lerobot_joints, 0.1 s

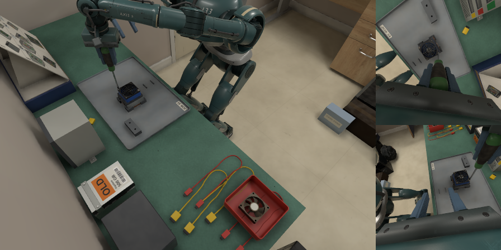R joints 112 52 -89 107 -46 65 -36, 414 -80 231, 0 71 -71, 100 0 1, 48. L joints 118 -3 -105 40 120 -100 91, 556 9 220, 1 -1 -100, 75 -67 1, 29. Torso joints 248. Base. Camera 774 722 778, -37 -44 -82, -76 65 -1
{"right_j1.pos": 112.1, "right_j2.pos": 52.0, "right_j3.pos": -88.9, "right_j4.pos": 106.8, "right_j5.pos": -46.4, "right_j6.pos": 65.5, "right_j7.pos": -35.8, "right_grip.pos": 44, "left_j1.pos": 117.6, "left_j2.pos": -2.8, "left_j3.pos": -105.4, "left_j4.pos": 40.5, "left_j5.pos": 120.1, "left_j6.pos": -99.9, "left_j7.pos": 90.6, "left_grip.pos": 26, "t1.pos": 248.4, "forward.pos": 0.0, "left.pos": 0.0, "turn_left.pos": 0.0}

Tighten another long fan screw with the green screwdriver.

{"right_j1.pos": 112.1, "right_j2.pos": 51.9, "right_j3.pos": -88.9, "right_j4.pos": 106.6, "right_j5.pos": -46.3, "right_j6.pos": 65.6, "right_j7.pos": -35.9, "right_grip.pos": 44, "left_j1.pos": 116.8, "left_j2.pos": -2.5, "left_j3.pos": -104.3, "left_j4.pos": 40.8, "left_j5.pos": 119.0, "left_j6.pos": -100.0, "left_j7.pos": 61.0, "left_grip.pos": 0, "t1.pos": 247.4, "forward.pos": 0.0, "left.pos": 0.1, "turn_left.pos": 0.0}
